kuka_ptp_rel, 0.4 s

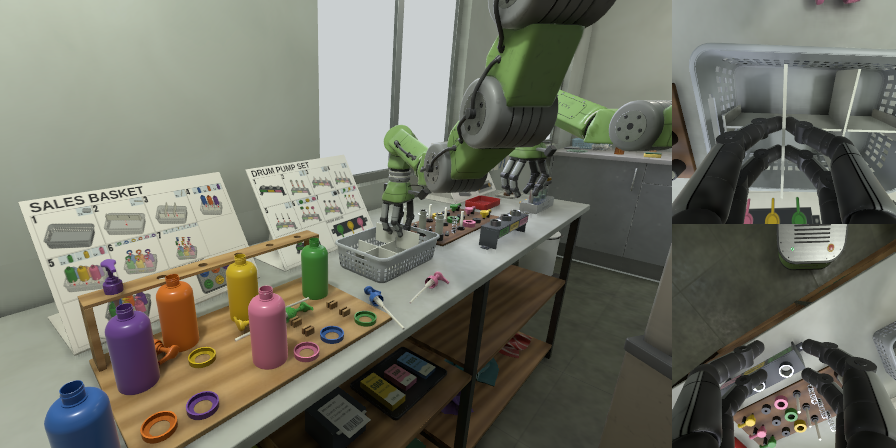R joints -1 -10 81 36 129 137 39, 528 -193 1039, 0 0 -100, 0 100 0, 41, tips 18 -29 147, 18 28 147, -18 28 147, -18 -28 147. L joints -4 21 21 59 137 124 81, 586 164 926, 0 0 -100, -51 86 0, 0, tips 18 6 145, 18 -6 146, -18 -6 146, -18 6 146. Torso joints 835. Base. Camera -348 569 1276, 92 -22 -31, -23 -97 0

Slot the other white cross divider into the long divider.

R: GRIP(41.3)
L: PTP_REL {A1 0.03, A2 1.03, A3 -3.14, A4 -1.27, A5 3.02, A6 -5.22, A7 2.99}
